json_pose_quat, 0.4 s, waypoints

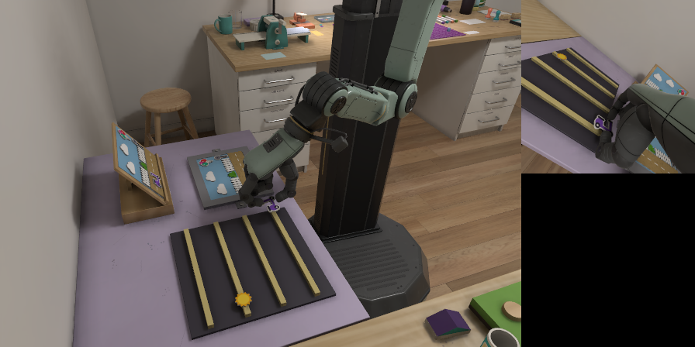R 319 -461 28, 0 0 -100, 7 -100 1, 15, tips 23 32 129, 24 79 131, 8 53 78, -13 50 69. Base. Camera 940 -638 577, -78 20 -59, 25 97 -1
{"arm": {"position": [0.319, -0.461, 0.028], "rotation": [0.002, 0.999, 0.033, 0.002], "gripper": 0.015, "thumb": [0.023, 0.032, 0.129], "index": [0.024, 0.079, 0.131], "middle": [0.008, 0.053, 0.078], "ring": [-0.013, 0.050, 0.069]}, "base": [0.000, 0.000, 0.000]}

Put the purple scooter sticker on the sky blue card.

{"arm": {"position": [0.227, -0.472, 0.026], "rotation": [0.009, 0.999, 0.032, 0.001], "gripper": 0.000, "thumb": [0.023, 0.034, 0.127], "index": [0.024, 0.075, 0.129]}}
